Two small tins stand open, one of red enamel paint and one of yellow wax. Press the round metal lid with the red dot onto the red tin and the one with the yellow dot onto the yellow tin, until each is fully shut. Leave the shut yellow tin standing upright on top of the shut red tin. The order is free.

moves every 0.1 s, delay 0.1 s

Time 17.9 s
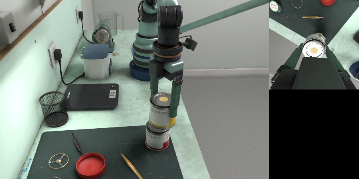C532 R518596381500600499448501585071

R498508509
R499505503
hold
hold
hold
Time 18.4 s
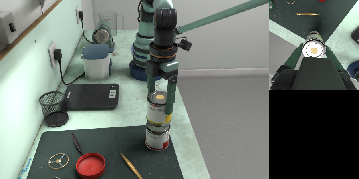C532 R517599386500600500448500585071

R500503500
R500508500
R500510500
R500510500
R500509500
R500507500
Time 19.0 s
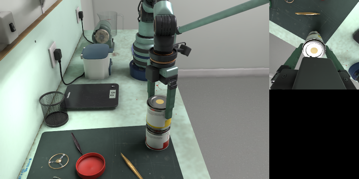C532 R517604386500600500448500585071

R500504500
hold
R500501500
hold
hold
R500499500
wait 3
R500500500500500500510
hold
hold
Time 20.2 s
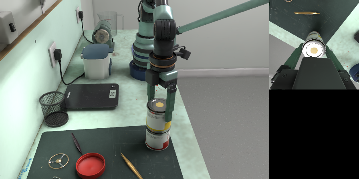C532 R517606386500600500448500585079

hold
R500498500
R500494500
R500487500
R500478500
R500471500
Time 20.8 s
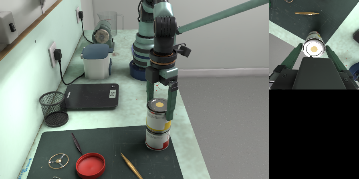C532 R517603386500600500448500585080

R500469500
R500471501
R500478501
R500486500
R500494500
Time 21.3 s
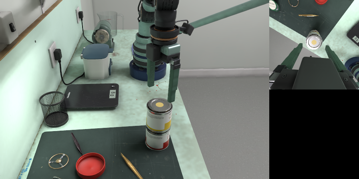C532 R517588387500600500448500585080

hold
hold
hold
hold
hold
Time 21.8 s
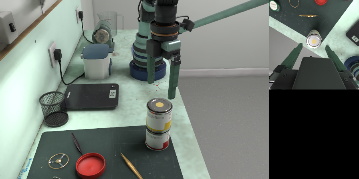C532 R517586386500600500448500585080

hold
hold
hold
hold
hold
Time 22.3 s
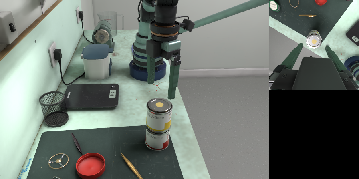C532 R517586386500600500448500585080

done
